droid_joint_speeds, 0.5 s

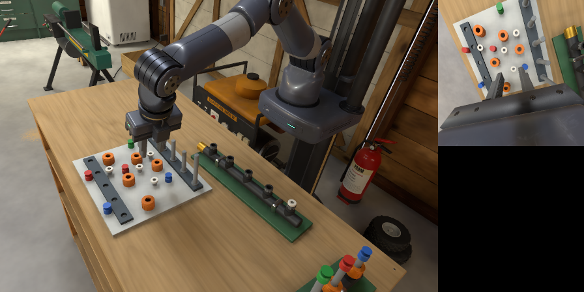R joints -11 64 38 -14 83 -75, 682 66 128, -2 -25 -97, -100 3 2, 34. Torso joints 520. Base. Camera 928 588 577, -53 -60 -60, -79 60 10

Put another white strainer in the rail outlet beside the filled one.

[0.21, 0.29, -0.23, -0.14, -0.39, -1.02, 0.69, 0.000, 0.000, 0.000, 0.000]
